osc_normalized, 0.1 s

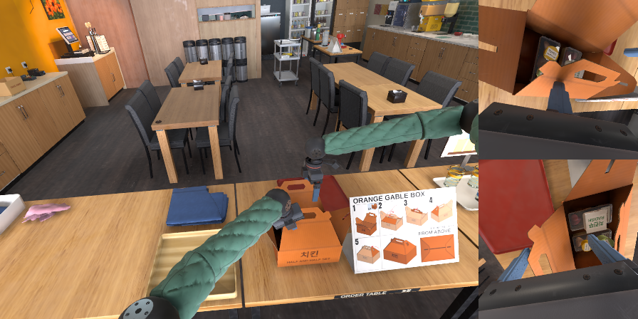R 588 -622 218, 0 0 -100, -62 78 0, 110. L 574 -429 179, -13 -44 -89, -69 -60 40, 0. Base. Camera 327 205 930, 51 -66 -55, -81 -58 -6

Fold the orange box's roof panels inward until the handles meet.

[-0.050, 0.064, 0.037, 0.000, 0.000, 0.000, -1.00, 0.001, -0.003, -0.003, 0.000, 0.000, 0.000, 1.00, 0.000, 0.000, 0.000]
